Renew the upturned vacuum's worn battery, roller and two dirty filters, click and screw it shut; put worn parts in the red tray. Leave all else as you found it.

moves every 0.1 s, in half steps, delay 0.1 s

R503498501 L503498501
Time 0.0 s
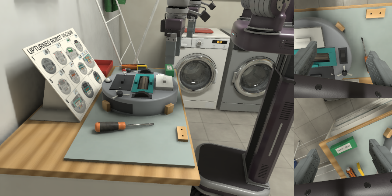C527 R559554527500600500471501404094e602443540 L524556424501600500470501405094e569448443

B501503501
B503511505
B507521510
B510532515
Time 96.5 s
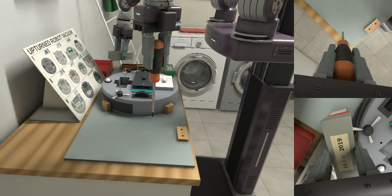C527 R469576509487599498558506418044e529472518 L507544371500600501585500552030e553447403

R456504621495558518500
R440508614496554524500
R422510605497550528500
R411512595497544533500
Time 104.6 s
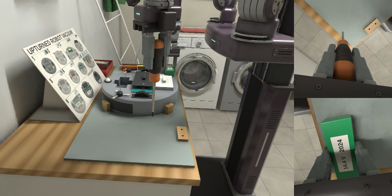C527 R536602538500600500400500500044e547473536 L507544371500600500585499552030e553446403

R497416495
R489414486
R470422460
R448436434
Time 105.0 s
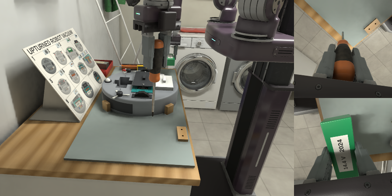C527 R534585535500600500400500500044e552458530 L507544371500600500585500552030e553446403

R434462416
R431484411497488499500
R441496423496456500500
R450496437497426502500
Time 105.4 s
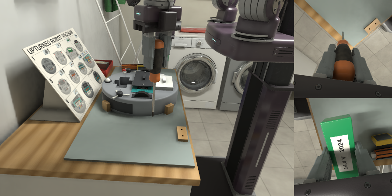C527 R521579518501600501400501492044e548457519 L507544371500600500585500552030e553446403

R456496443497414502500
R456496443498412501500
R456496443498414501500
R456498443498412501500
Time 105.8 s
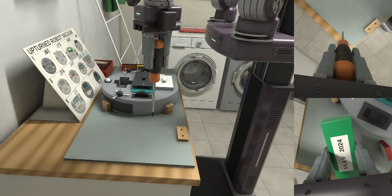C527 R512579505501600501423501436044e544460512 L507544371500600500585500552030e553446403

R456498443498412501500
R457496444498414501500
R454496444498412501500
R454496444498412501500
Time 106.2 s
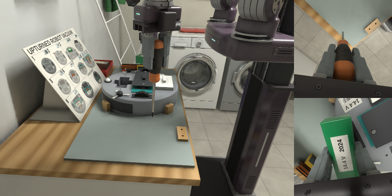C527 R503579493501600501477501403044e540464505 L507544371500600500585500552030e553446403

R457496444498414501500
R457496444498414501500
R457496444498414501500
R457498444498414501500
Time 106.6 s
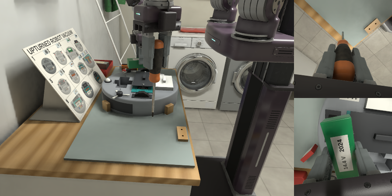C527 R494579481501600501541500409044e536470498 L507544371500600500585500552030e553446403

R457498444498414504500
R457498444498414504500
R457500444498414501500
R460508449498418501500
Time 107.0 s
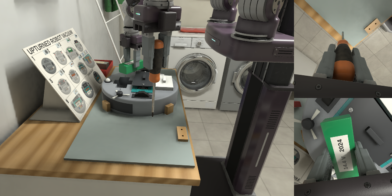C527 R484579468501600500587500452044e532478492 L507544371500600500585500552030e553446403

R466522458498432501500
R476528470499450503500
R489518486499474503500
R498504497
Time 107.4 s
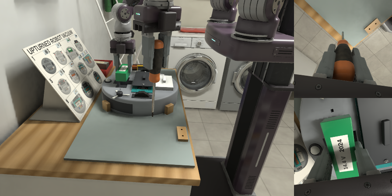C527 R478584460501600501600499495044e528487488 L507544371500600500585500552030e553446403

hold
hold
hold
R503510498496500493500
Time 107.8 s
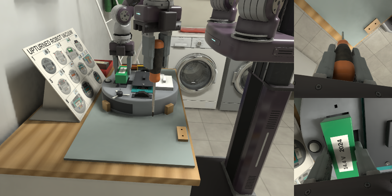C527 R478584459500600500600500496044e528487488 L507544371500600500585500552030e553446403

R505520497491500487500
R502520499494500490500
R501514502e488514500 Le500502500
R502508503e492506495
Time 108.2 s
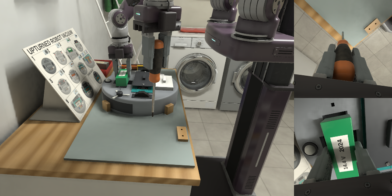C527 R478588459507600497600493496044e525493488 L507544371500600500585500552030e553446403

R502504503e494506499
R500502507
R495502510
R495504510502502506500
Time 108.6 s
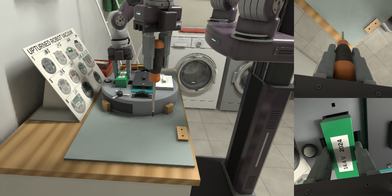C527 R478589459507600497600493496044e525493489 L507544371500600501585500552030e553446403

R500504507506500510500
R501502502506500510500
R502504499504500507500
R502502499500500504500
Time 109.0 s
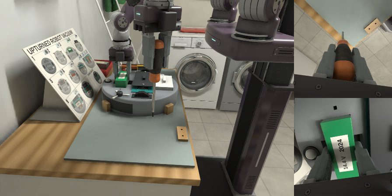C527 R478591460502600500600498496044e526492487 L507544371500600501585500552030e553446403

R503498501
hold
hold
hold
hold
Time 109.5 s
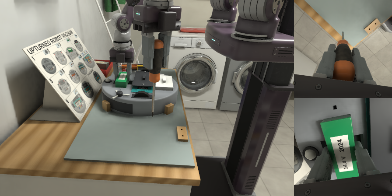C527 R478591460500600500600500496044e526491487 L507544371500600501585500552030e553446403

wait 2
R504512502
R503528501
R503536501
R503534501
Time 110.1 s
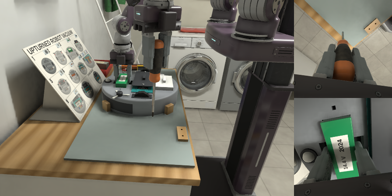C527 R478595460500600500600500496044e526496487 L507544371500600500585500552030e553446403

R503520501
hold
hold
hold
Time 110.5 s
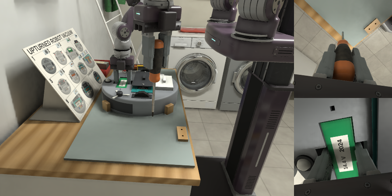C527 R478599460500600500600500496044e525498486 L507544371500600500585500552030e553446403

R503502501500500500510
R503502501500500500508
hold
hold
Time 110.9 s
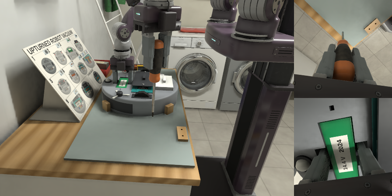C527 R478600459500600500600500496052e525498486 L507544371500600501585500552030e553446403

R502492503
R502472503
R507448503
R525424505
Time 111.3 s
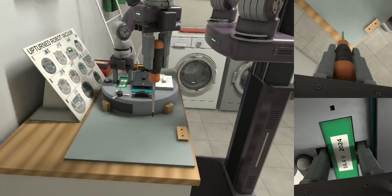C527 R478596459500600500600500496052e526493487 L507544371500600501585500552030e553446403

R548414512
R576424518
R596446519502500499480
R590464518
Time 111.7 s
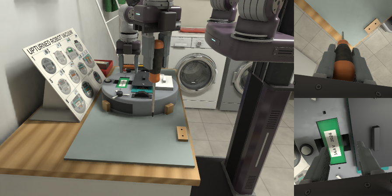C527 R489580462499600500600501496051e536473489 L507544371500600501585499552030e553446403

R569476515
R538488511
R515496505
hold
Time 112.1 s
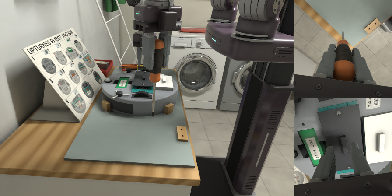C527 R501576465499600500600501495032e541467490 L507544371500600501585500552030e553446403

hold
R502512492
R503526482
R501538483
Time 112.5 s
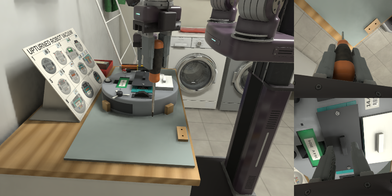C527 R501578463500600500600500496032e540469488 L507544371500600500585500552030e553446403

R500540488
R501540497
R503534501
R504520502
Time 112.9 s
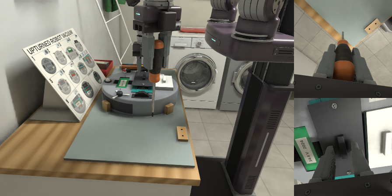C527 R501588461500600501600500496032e537476486 L507544371500600500585500552030e553446403

hold
R501498502
R501498502500500500469
hold
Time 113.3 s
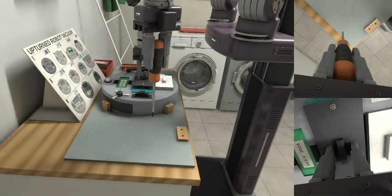C527 R501589461500600500600500496029e537476486 L507544371500600501585500552030e553446403

hold
hold
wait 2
R501478502
R494460502
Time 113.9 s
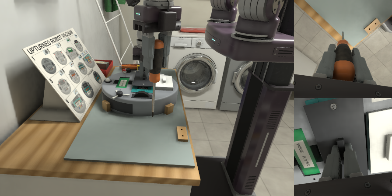C527 R501588461500600501600500496011e537475486 L507544371500600501585500552030e553446403

R465458501
R435470499
R415486497
R413502498498500501500
